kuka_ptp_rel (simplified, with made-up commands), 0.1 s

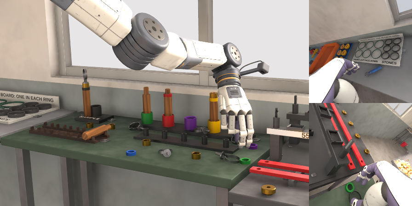R joints 0 48 35 45 10 -106 132, 148 -744 856, -2 0 -100, -99 12 2, 36, tips 15 21 125, 24 72 125, 6 73 125, -9 40 66, -21 39 60. L joints 56 4 -45 93 17 -103 46, 609 -5 1147, 0 0 -100, -100 0 0, 96, tips 15 12 123, 21 -106 124, 4 -106 125, -13 -107 122, -28 -104 102. Torso joints 843. Base. Camera -955 -277 1220, 95 -21 -22, -23 -97 -3

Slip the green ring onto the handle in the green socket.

R: PTP_REL {A1 2.43, A2 0.72, A3 -0.57, A4 -4.89, A5 -0.41, A6 2.11, A7 0.72}
R: GRIP(36.4)
